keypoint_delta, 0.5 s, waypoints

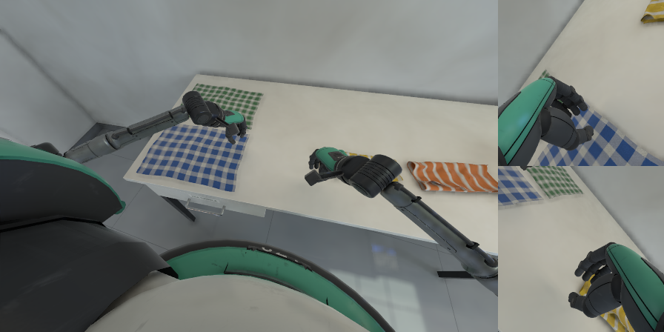R 204 455 268, 1 100 8, -9 -8 99, 27, tips 15 26 124, 21 68 125, 4 69 125, -13 68 121, -28 71 109. L -51 457 419, 2 100 3, -63 3 -77, 26, tips 15 -27 124, 21 -67 125, 4 -68 125, -12 -69 121, -27 -71 109. Base. Head 17 54. Camera 1369, -1 84 54, 100 1 0

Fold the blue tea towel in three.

R392488515513499494474501492t500499500i500500500m500500500r500500500l500500500 L502487546488501507515500490t500502500i500499500m500500500r500500500l500500500 B500500500
